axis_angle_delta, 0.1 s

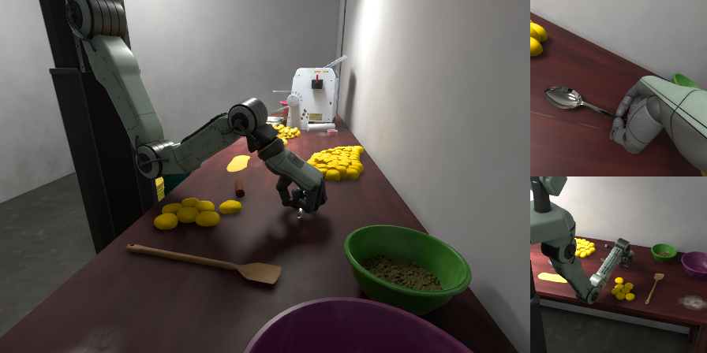R 599 289 0, -9 9 -99, 86 51 -3, 0, tips 22 43 129, 25 65 130, 8 52 84, -13 50 75. Camera 1042 -155 316, -75 56 -34, 60 80 -1

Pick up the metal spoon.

position: 0.0 0.0 0.3; rotation: 0.39 -0.92 -0.06 0.1; thumb: 0.1 0.2 -0.1; index: 0.0 -0.3 -0.1; middle: 0.0 0.0 0.1; ring: 0.0 0.0 0.1
